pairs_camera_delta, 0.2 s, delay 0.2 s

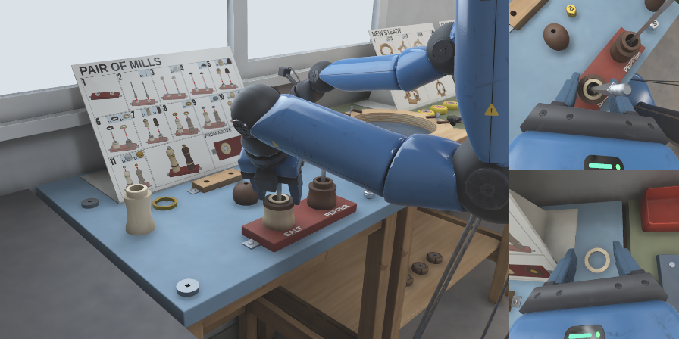R 41 -112 1290, -56 49 67, 61 -30 73, 67. L 44 41 848, 18 55 82, 95 12 -29, 53. Base. Camera 422, 0 -93 -38

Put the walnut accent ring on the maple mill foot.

R: position x=+0 y=+0 z=+0 | L: position x=+1 y=+1 z=+1 rotation rx=-0.5 ry=+0.0 rz=+0.0 grip=+23 | base forward=+0 left=+0 turn_left=+0.0
